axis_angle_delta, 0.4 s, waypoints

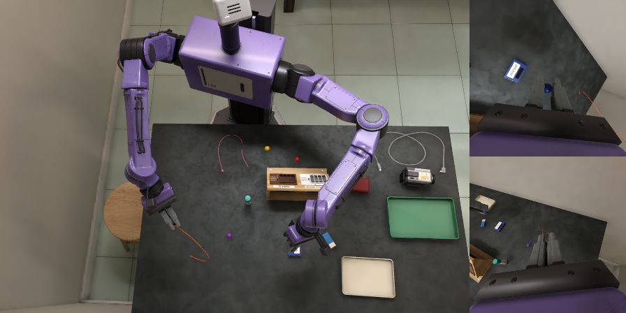R 658 13 273, 50 56 -66, 75 -66 1, 8. L 604 378 161, 46 -18 -87, 57 -69 44, 18. Base. Camera 748 314 1447, -29 -15 -95, -32 95 -6

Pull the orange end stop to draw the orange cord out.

right position: -11.3 -3.7 -12.6; rotation: -0.52 0.36 0.77 12.3; gripper: 0.5
left position: -0.9 15.3 -4.6; rotation: 0.87 -0.18 -0.45 26.2; gripper: 1.1
base: 0.0 0.0 0.0
